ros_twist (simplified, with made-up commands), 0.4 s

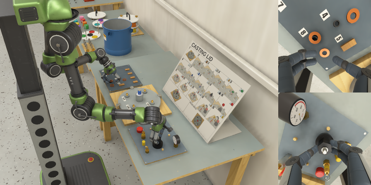R 468 -375 881, 0 0 -100, -82 -57 0, 27, tips 0 -23 145, 12 22 146, -12 22 146. L 394 261 851, 4 -3 -100, 76 -65 5, 35, tips 0 27 129, 12 -26 130, -12 -26 131. Base. Camera -10 -1317 1987, 29 74 -60, 93 -36 1

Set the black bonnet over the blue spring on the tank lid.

right_twist: {linear: {x: 0.004, y: 0.017, z: 0.062}, angular: {x: 0.00, y: 0.00, z: 0.13}}
right_gripper: {position: 0.012}
right_thumb: {thumb_x: 0.000, thumb_y: 0.003, thumb_z: -0.002}
right_index: {index_x: 0.000, index_y: -0.004, index_z: -0.002}
right_middle: {middle_x: 0.000, middle_y: 0.000, middle_z: 0.000}
left_twist: {linear: {x: 0.000, y: 0.000, z: 0.000}, angular: {x: 0.00, y: 0.00, z: 0.00}}
left_gripper: {position: 0.036}
left_thumb: {thumb_x: 0.000, thumb_y: 0.000, thumb_z: 0.000}
left_index: {index_x: 0.000, index_y: 0.000, index_z: 0.000}
left_middle: {middle_x: 0.000, middle_y: 0.000, middle_z: 0.000}
cmd_vel: {linear: {x: 0.000, y: 0.000}, angular: {z: 0.000}}
